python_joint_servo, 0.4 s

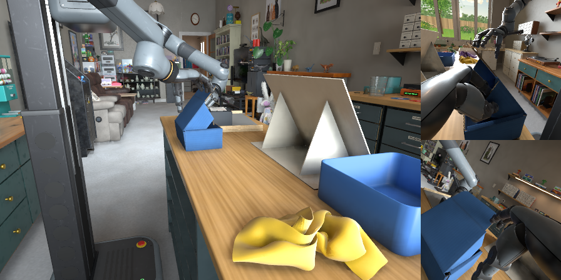R joints -22 81 -28 137 133 14 -74, 360 -182 992, 35 35 -87, 77 43 48, 96, tips 17 -13 122, 29 106 123, 6 108 125, -18 107 121. L joints 50 30 -72 55 137 -79 -67, 417 46 919, -69 -21 -69, -4 97 -26, 0, tips 17 -37 123, 24 -51 125, 6 -51 123, -14 -43 56. Torso joints 843. Base. Camera 194 -1040 1096, 25 93 -27, 97 -26 -1
right.servo_j([-0.390, 1.418, -0.497, 2.392, 2.317, 0.244, -1.286])
right.gripper.move(0.096)
right.move_thumb(0.017, -0.013, 0.122)
right.move_index(0.029, 0.106, 0.123)
right.move_middle(0.006, 0.108, 0.125)
right.move_ring(-0.018, 0.107, 0.121)
left.servo_j([0.867, 0.518, -1.258, 0.964, 2.388, -1.374, -1.174])
left.gripper.move(0.000)
left.move_thumb(0.017, -0.037, 0.123)
left.move_index(0.024, -0.051, 0.125)
left.move_middle(0.006, -0.051, 0.123)
left.move_ring(-0.014, -0.043, 0.056)
torso.move(0.843)
base.move(0.000, 0.000, 0.000)

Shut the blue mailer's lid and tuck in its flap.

right.servo_j([-0.375, 1.078, -0.766, 2.433, 2.278, 0.647, -1.660])
right.move_middle(0.006, 0.107, 0.124)
right.move_ring(-0.018, 0.106, 0.121)
left.servo_j([0.866, 0.518, -1.257, 0.962, 2.389, -1.376, -1.176])
left.move_thumb(0.019, -0.058, 0.115)
left.move_index(0.023, -0.036, 0.118)
left.move_middle(0.006, -0.043, 0.119)
left.move_ring(-0.013, -0.043, 0.056)
